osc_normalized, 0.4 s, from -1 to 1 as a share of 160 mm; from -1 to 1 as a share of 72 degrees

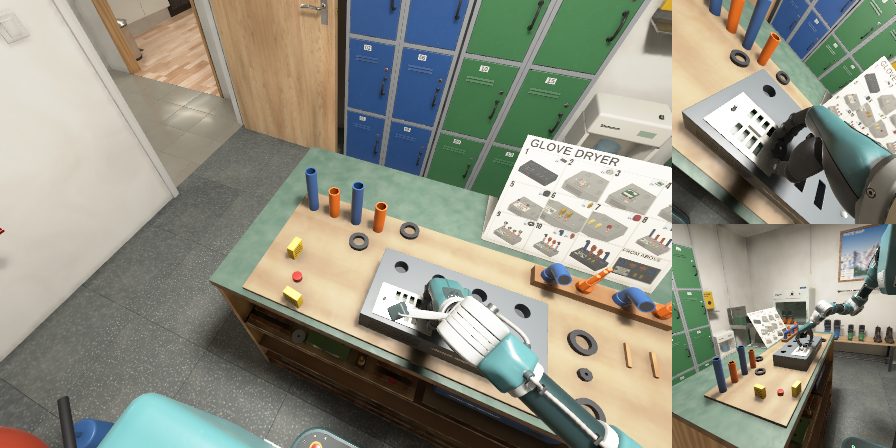R 430 -57 107, 0 -2 -100, 98 20 -1, 34, tips 15 22 124, 24 71 126, 6 71 125, -10 41 66, -21 39 59. Base. Camera 121 26 731, 56 25 -79, 40 -92 0

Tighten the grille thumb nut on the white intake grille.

[-0.003, 0.000, 0.005, 0.006, 0.004, 0.587, 0.29, 0.000, 0.000, 0.000, 0.000, 0.000, 0.000, 0.000, 0.000, 0.000, 0.000, -0.006, 0.003, 0.000, 0.000, 0.000, 0.000, 0.000, 0.000]
